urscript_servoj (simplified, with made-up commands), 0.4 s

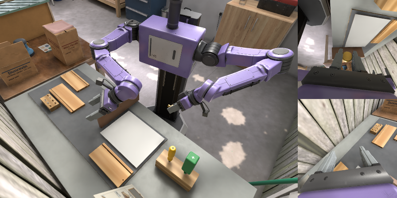R joints 93 7 93 71 -74 -155 -9, 630 -102 1028, 47 -66 -58, -82 -58 0, 74. L joints 168 71 11 133 116 56 92, 394 182 966, 11 -60 -79, 95 -17 26, 30. Torso joints 696. Base. Camera 938 320 1624, -61 -30 -74, -48 88 4
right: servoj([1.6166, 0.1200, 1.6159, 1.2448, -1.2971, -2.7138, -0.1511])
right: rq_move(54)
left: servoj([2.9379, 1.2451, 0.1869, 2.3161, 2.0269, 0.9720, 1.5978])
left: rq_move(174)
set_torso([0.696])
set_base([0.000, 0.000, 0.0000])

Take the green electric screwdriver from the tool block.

right: servoj([1.6168, 0.1114, 1.6150, 1.2358, -1.2995, -2.7119, -0.1526])
left: servoj([2.9646, 1.2550, 0.1637, 2.3228, 2.0156, 0.9765, 1.6089])
left: rq_move(254)
set_base([0.000, 0.000, 0.1862])
